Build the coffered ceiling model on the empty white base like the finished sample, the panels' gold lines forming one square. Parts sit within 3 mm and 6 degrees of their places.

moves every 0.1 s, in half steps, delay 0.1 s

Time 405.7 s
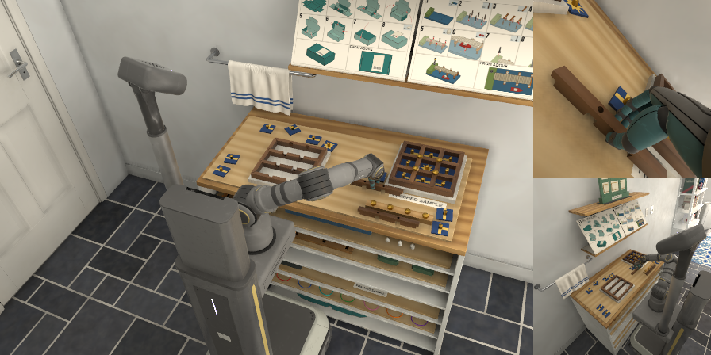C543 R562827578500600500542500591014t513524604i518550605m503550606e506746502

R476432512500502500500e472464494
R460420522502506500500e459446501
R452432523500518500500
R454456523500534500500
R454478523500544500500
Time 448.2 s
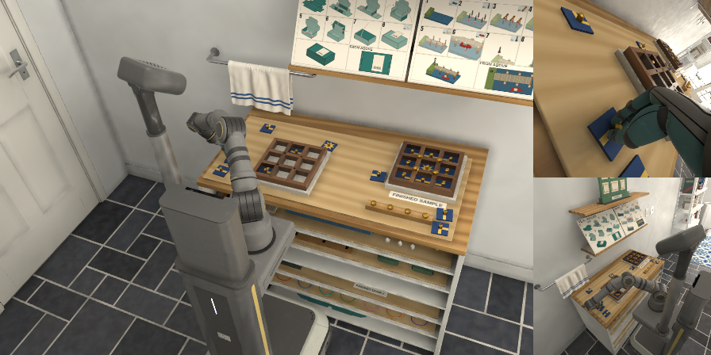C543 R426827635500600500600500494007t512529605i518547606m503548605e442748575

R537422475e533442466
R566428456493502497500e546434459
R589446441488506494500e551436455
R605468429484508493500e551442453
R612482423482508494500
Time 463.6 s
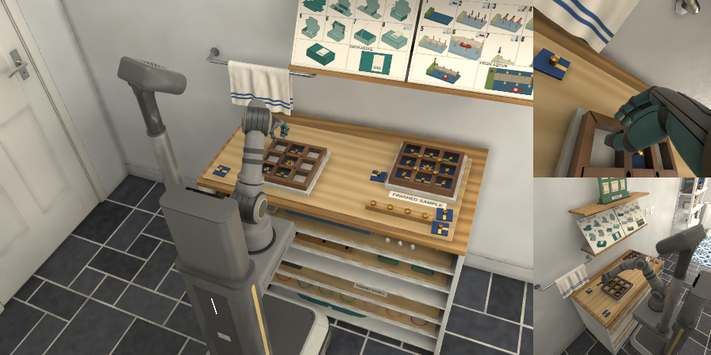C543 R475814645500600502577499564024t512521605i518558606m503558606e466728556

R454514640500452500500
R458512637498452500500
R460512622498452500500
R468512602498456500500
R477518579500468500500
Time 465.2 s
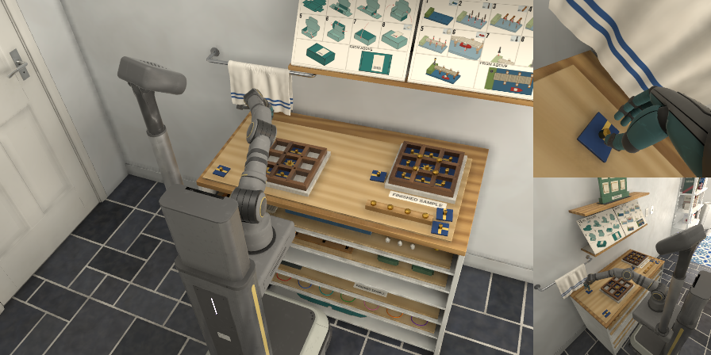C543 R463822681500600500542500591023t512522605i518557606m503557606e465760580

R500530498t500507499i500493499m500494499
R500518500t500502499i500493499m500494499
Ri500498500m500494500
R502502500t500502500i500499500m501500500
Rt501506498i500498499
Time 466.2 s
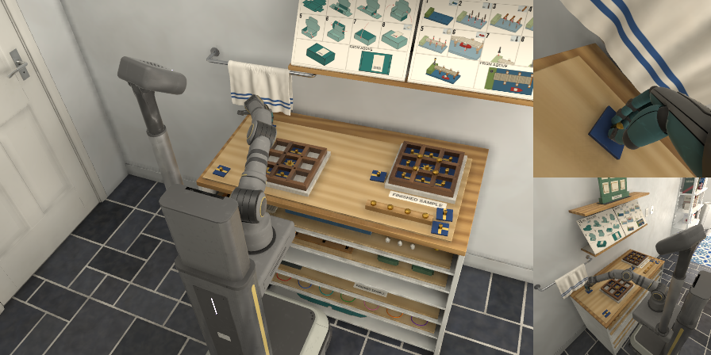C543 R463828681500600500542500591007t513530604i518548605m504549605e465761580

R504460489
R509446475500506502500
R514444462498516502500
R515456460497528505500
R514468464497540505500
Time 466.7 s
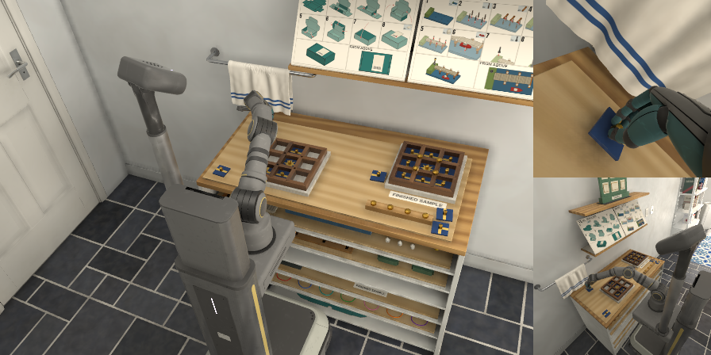C543 R465820677499600500546500589006t513530604i518547605m503550605e467755578

R512480471495546507500
R512486471495550507500e489492498
R513488466494552508500
R516488461493552506500
R517486457493552506500
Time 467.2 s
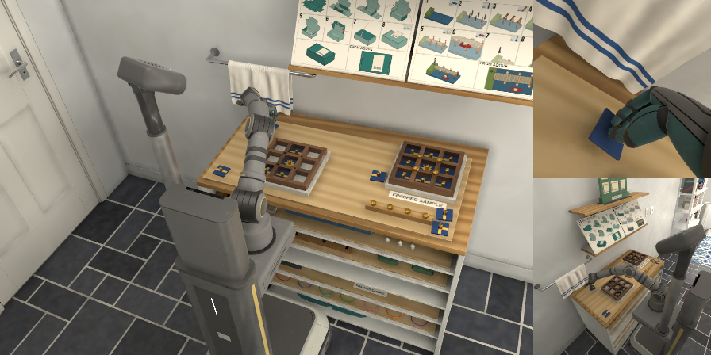C543 R466817672495600499569504573005t513531604i518546605m503550606e465750576

R518486453493552506500
R517486451493552506500
R517488451491550506500
R518486453491550504500
R520486452491550504500t499503499m500496498
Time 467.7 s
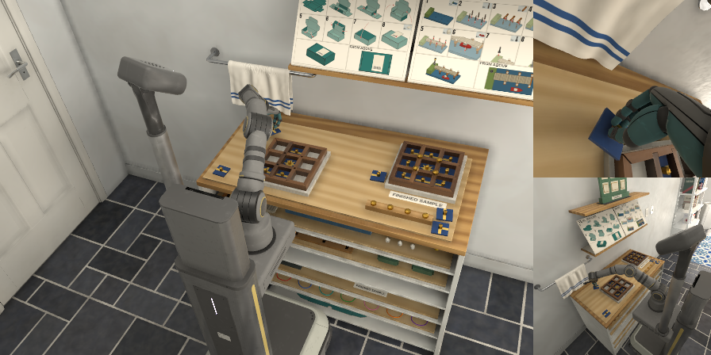C543 R470814662490599497590511541005t513531604i518546605m503550606e464748575

R520486452491552504500
R517486451491552504500
R517488451489552505500
R518488453489550505500
R517490457487550505500
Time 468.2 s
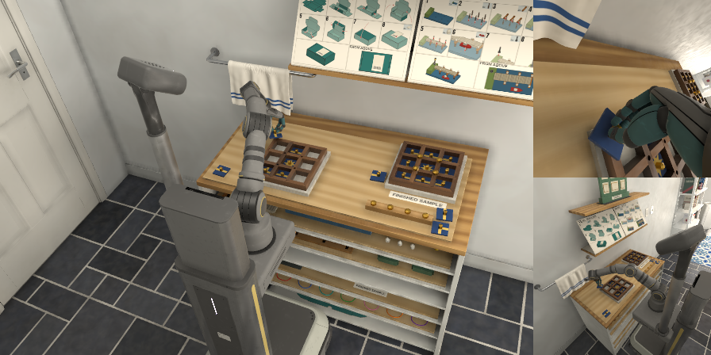C543 R473812653485599495599515507005t513530604i518546605m503550605e463746574

R516490461487550505500
R513492466487550505500
R512494471486550503500
R512496471486546503500
R511500469488542503500
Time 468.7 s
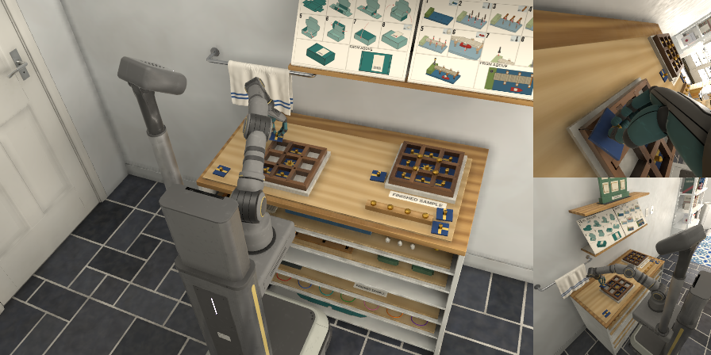C543 R475810646480598493595518476005t513530604i518546605m503550605e463749575

R514512464492528502500e519498496
R514522462
R512522471498506500500
R506512482
hold
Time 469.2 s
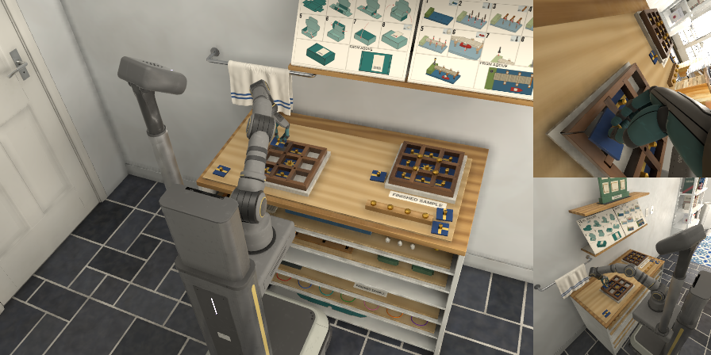C543 R477813639478597492589517458005t513530604i518546605m503550605e466749575

hold
hold
hold
R502502502496504501500
R505506503492508502500
R508508506488512503500
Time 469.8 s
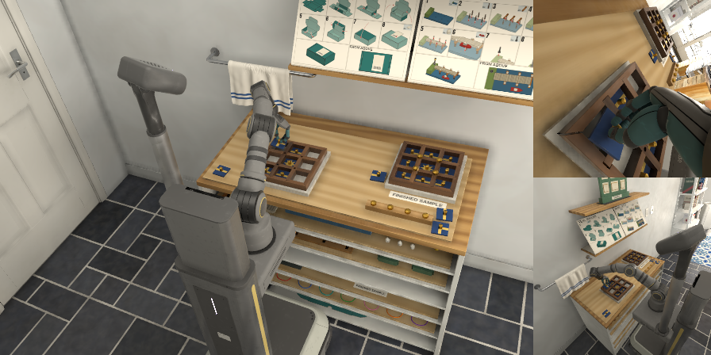C543 R477814639478597491589516456005t513530604i518546605m503550605e467749575

R508508506486512501500
R507506505490510500500
R505506503
R506504501
hold
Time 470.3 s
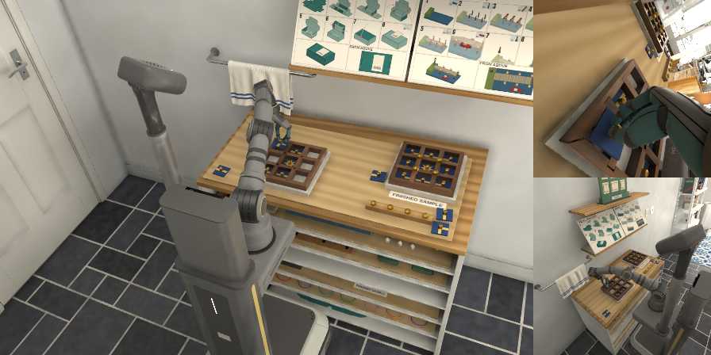C543 R479815640476596486585514450005t513530604i518546605m503550605e465758579

R504504499502500498500
R500506498503500493500
R498510498504500489500
R498512498505500487500
R496512499505500485500
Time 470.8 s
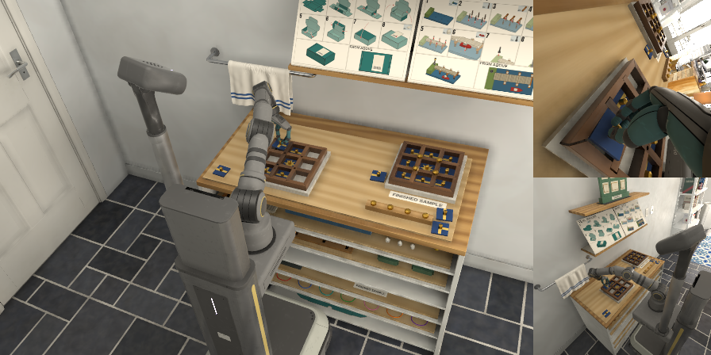C543 R479816640479597487586512450005t513530604i518546605m503550605e465757579

R495512497506500482500
R493514495508500482500
R493514495508500480500
R495514497507500484500
R496514499505500487500
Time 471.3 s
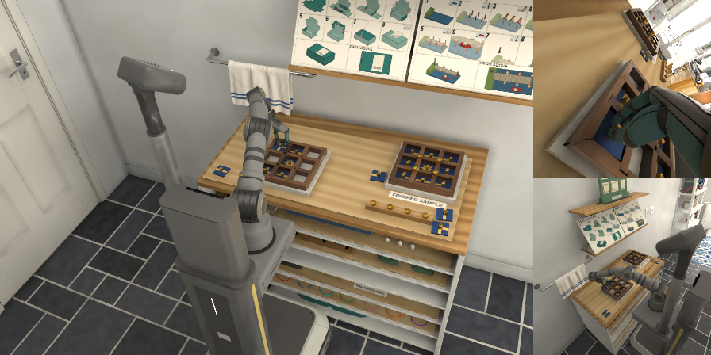C543 R478819640492599491587503450005t513530604i518546605m503550605e463754578

R498514498504500489500
R497512497504500491500
R500508498
R500504498
hold
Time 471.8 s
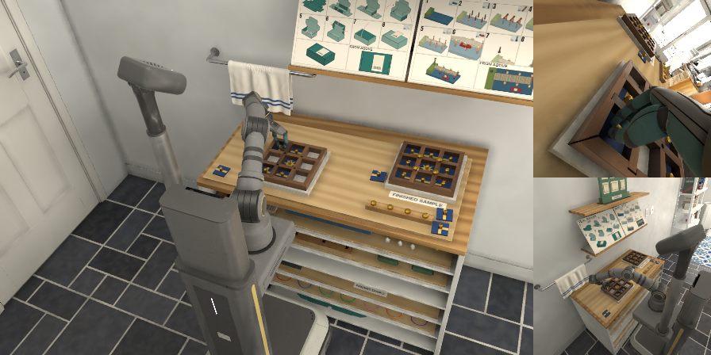C543 R477822639498600494587499450005t513530604i518546605m503550605e461753578

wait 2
Rt499502499m500498499
R502498500t500501500m500499500
Rt500499500i500501500m500501500
Rt500499500i500502500m500501500
R500498500t500498500i500503500m500502500
R500494500t500498500m500502500
R500478500
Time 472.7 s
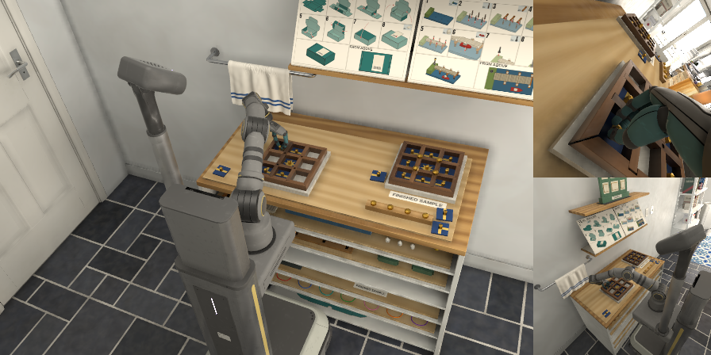C543 R477822640498600494587499450008t513529604i518547605m503552605e461753578

R505458495i500502500
R522450481500494500500t500499500i500503501m500499500
R544452461500488500500t500497500i500505501m500501500
R572468438500480500500t500494500i500507501m500505500e541418437
R594482419500476500500i500506500e548410421
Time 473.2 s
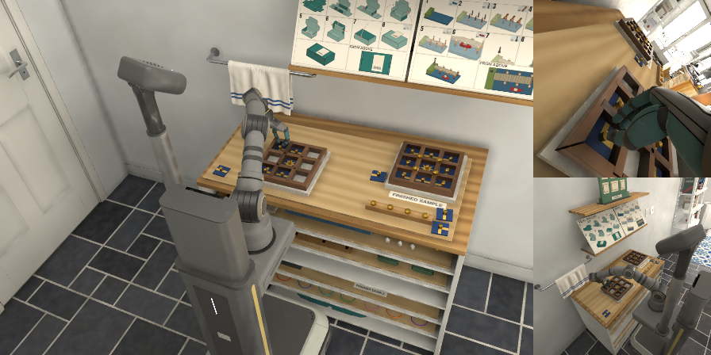C543 R479816638498600494588499452013t513526604i518552605m503553606e462748575

R608494406500472502500e545412412
R614500398500470502500e536420408
R616502395500470502500e528430407
R616504395500470500500
R616504395500470500500
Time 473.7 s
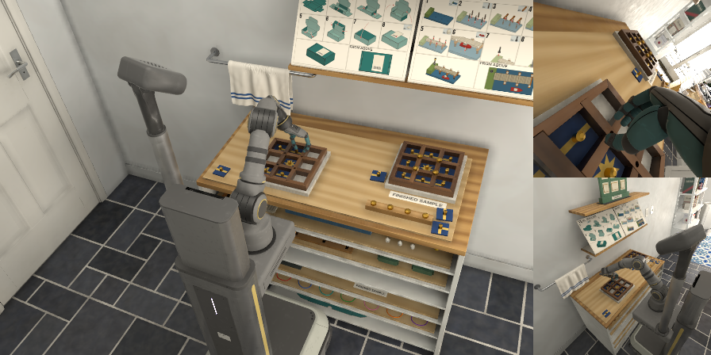C543 R499814621499600495595499469024t513522604i518557605m503558606e470731559

R616504397500470500500
R616504397500470502500
R616504397500470502500
R616504397502470502500
R614502398502470500500
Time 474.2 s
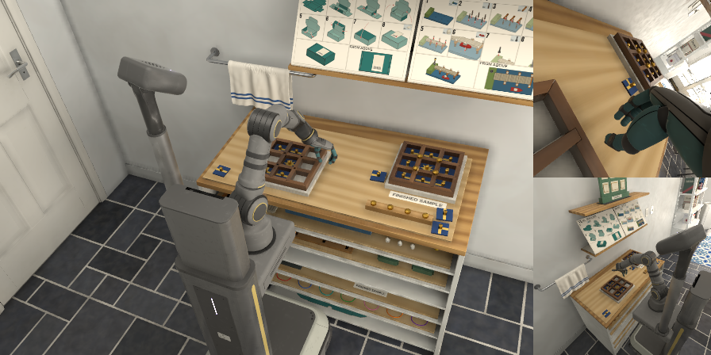C543 R522815601499600495599500489024t513522604i518558605m503558606e472723543

R614502398502470500500
R614502398502470500500
R616504397502470500500
R616504397502470500500
R616504397502470500500
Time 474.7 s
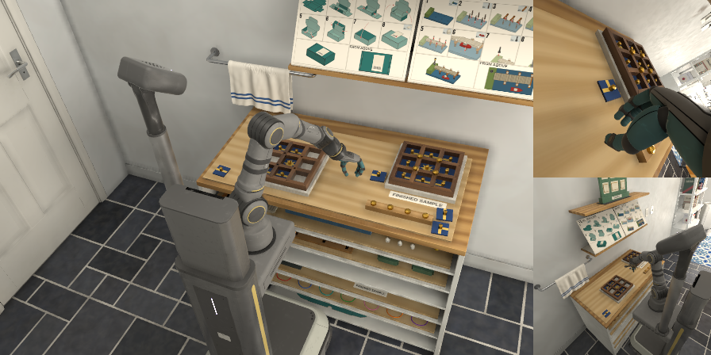C543 R544816581499600496600501509024t513522604i518558605m503558606e474720534

R616502399500470500500
R616504399500470500500e573526424
R618504399502470500500
R618502397502470500500
R617500395504470499500
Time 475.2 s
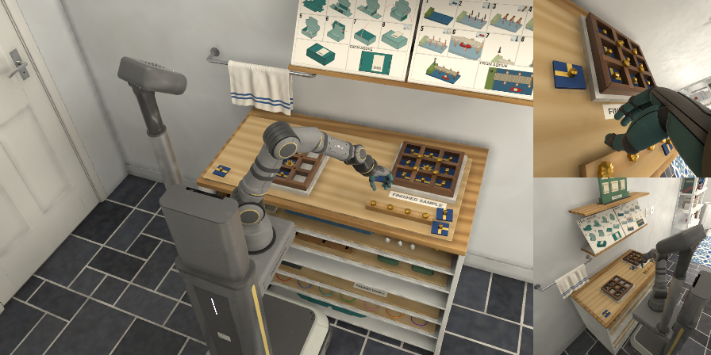C543 R566817562499600496596502529024t513522604i518558605m503558606e486724523

R617500395504470499500
R617500393504468499500
R617500393502468500500
R616502395502468498500
R607504404502470498500
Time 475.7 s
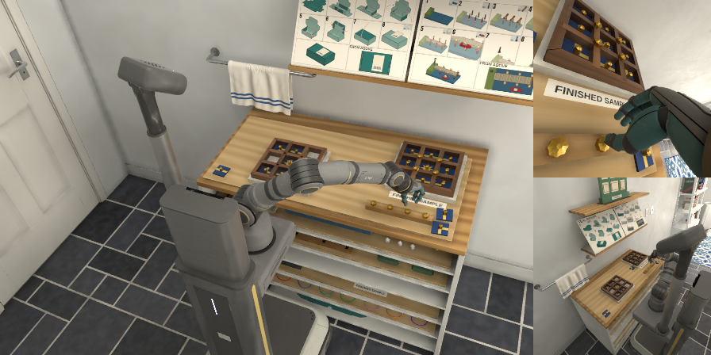C543 R589817542499600498588502548024t513522604i518558605m503558606e501740500

R597506412503470497500
R576514427502478500500
R557522446
R534520468
R519512483
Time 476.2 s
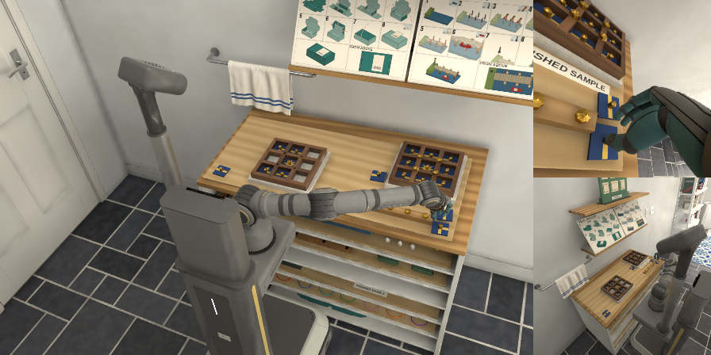C543 R607819526499600500578501563024t513522604i518558605m503558606e512763497

R507504494500500498500
hold
hold
hold
R498510502
